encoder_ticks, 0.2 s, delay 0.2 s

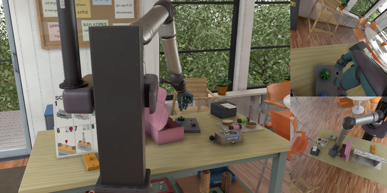R joints 22 69 -2 87 12 -13 -5, 597 -232 100, 0 0 -100, 87 -50 0, 24, tips 14 28 124, 23 67 125, 6 66 125, -10 40 66, -22 39 60. Torso joints 907. Base. Camera -823 -139 589, 96 8 -28, 8 -100 -2
2298,2833,2023,3041,2186,1895,1994,24,14,28,124,23,67,125,6,66,125,-10,40,66,-22,39,60,907,0,0,2048

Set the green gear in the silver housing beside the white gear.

2286,2876,2019,3006,2196,1888,1997,24,15,28,124,23,67,125,6,66,125,-10,40,66,-21,39,60,907,0,0,2048
